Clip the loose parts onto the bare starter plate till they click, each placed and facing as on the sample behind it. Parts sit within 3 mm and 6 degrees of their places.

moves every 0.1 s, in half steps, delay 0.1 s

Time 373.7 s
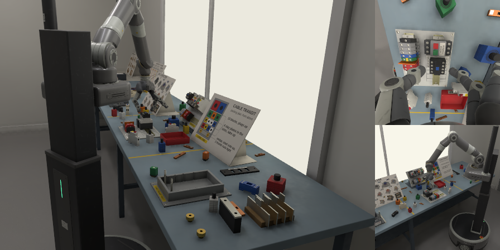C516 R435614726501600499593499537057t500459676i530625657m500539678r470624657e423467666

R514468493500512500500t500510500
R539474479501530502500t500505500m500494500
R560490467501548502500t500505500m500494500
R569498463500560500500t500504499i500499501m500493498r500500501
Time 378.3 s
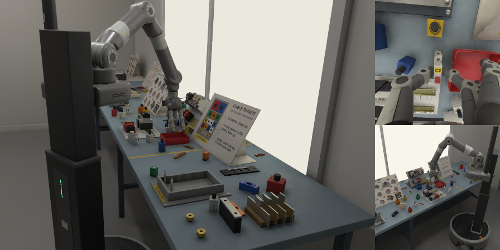C516 R478631702500600500539500408010t500482675i530604672m500516677r470607671e439478668

R503452486500502500500
R508436463500508500500i500497501r500497501
R519446436500514500500
R527472409498522501500i500498501r500496502
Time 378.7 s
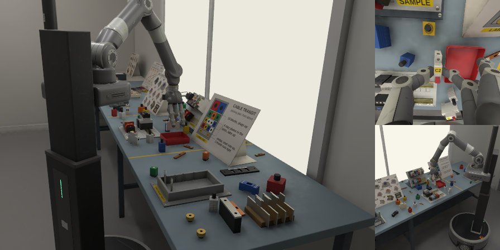C516 R480620694501600500533500406010t500482675i530598675m500516677r470603673e438467661

R530492392498526501500i500497501r500494503
R531500389498528501500
R530500388497530502500
R530500388496532501500i500499500r500497501
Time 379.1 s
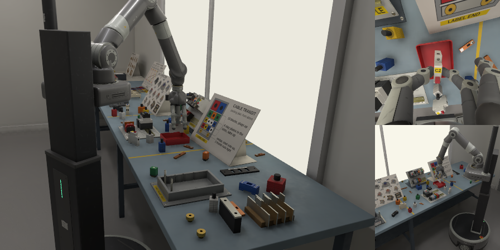C516 R487619670499600499512499401010t500482675i530595676m500516677r470598675e445462652

R531498389497530499500e542484452
R529500390498528501500
R526512400498522501500
R521534420498516501500
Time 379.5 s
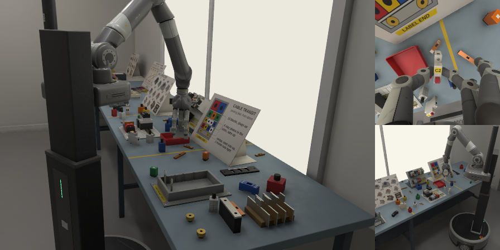C516 R494621643499600498490498401010t500482675i530594676m500516677r470595676e456460641

R512544450497510499500
R506542481
R502528496
R500512500500500500500
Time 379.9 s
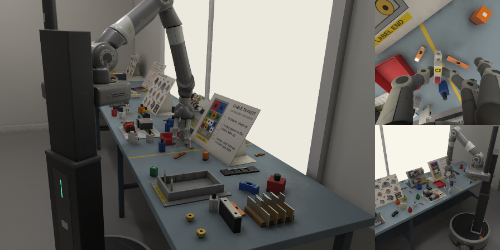C516 R495629639499600497486497401010t500482675i530594676m500516677r470595676e464466639

hold
hold
R498498501
hold
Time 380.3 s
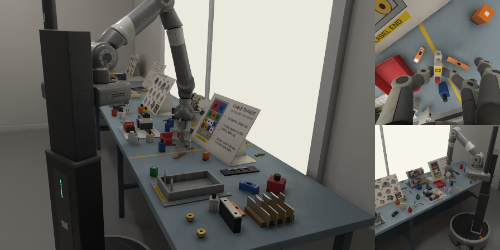C516 R495629639499600497486497401010t500482675i530594676m500516677r470595676e465466639

hold
hold
R499508498
R499516498500502500500
R502518499
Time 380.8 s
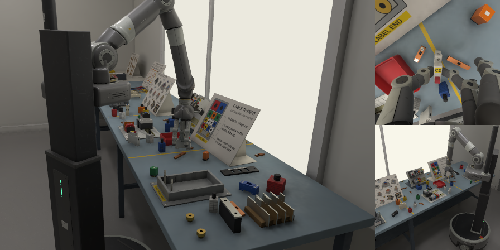C516 R495630639499600497486497401010t500482675i530594676m500516677r470595676e466468639

R500514500
hold
R500502500
hold
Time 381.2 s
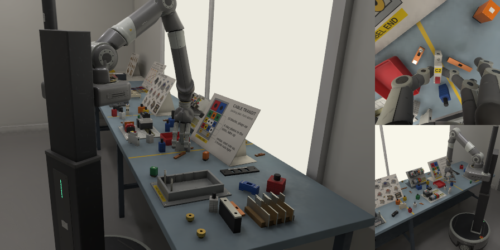C516 R495633639499600497485497401010t500482674i530594676m500516677r470595676e467469639

hold
Rt500517492m500473487
Rt500500499m500499500
Rt500499500m500501500
Rt500498500m500502500
Rt500497500m500503500
Rt500493500i500509496m500506500r500508496
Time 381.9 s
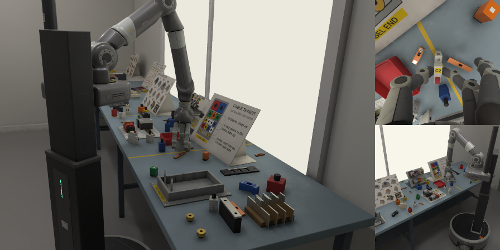C516 R495633639499600497485497401017t500479675i530594676m500519677r470595676e467469639

Rt500492501i500519490m500507501r500518490
R500498500t500494501i500520489m500505501r500520488
Rt500497501i500517488r500518488
Ri500512491r500513490
